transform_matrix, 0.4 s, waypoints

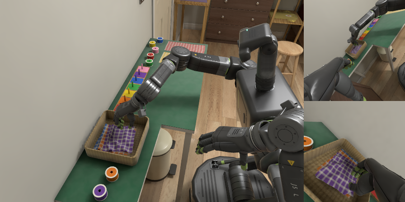R 625 73 876, 0 0 -100, 100 4 0, 21, tips 15 29 125, 21 64 126, 4 65 126, -12 65 122, -28 67 109. L 286 336 1083, 0 0 -100, -86 52 0, 96, tips 15 12 123, 21 -106 124, 4 -106 125, -13 -107 122, -28 -104 102. Base. Camera 446 702 1598, 7 -74 -67, -100 -9 -1
right matrix: -0.039 0.999 0.000 0.625 0.999 0.039 0.000 0.073 0.000 0.000 -1.000 0.876; gripper: 0.021; thumb: 0.015 0.029 0.125; index: 0.021 0.064 0.126; middle: 0.004 0.065 0.126; ring: -0.012 0.065 0.122; little: -0.028 0.067 0.109
left matrix: -0.516 -0.857 -0.002 0.286 -0.857 0.516 -0.004 0.336 0.005 0.000 -1.000 1.083; gripper: 0.096; thumb: 0.015 0.012 0.123; index: 0.021 -0.106 0.124; middle: 0.004 -0.106 0.125; ring: -0.013 -0.107 0.122; little: -0.028 -0.104 0.102
base: 0.000 0.000 0.000

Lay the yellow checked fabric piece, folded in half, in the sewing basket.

right matrix: -0.039 0.999 0.000 0.625 0.999 0.039 0.000 0.074 0.000 0.000 -1.000 0.906; index: 0.021 0.065 0.125
left matrix: -0.516 -0.857 -0.002 0.286 -0.857 0.516 -0.004 0.336 0.004 0.000 -1.000 1.083
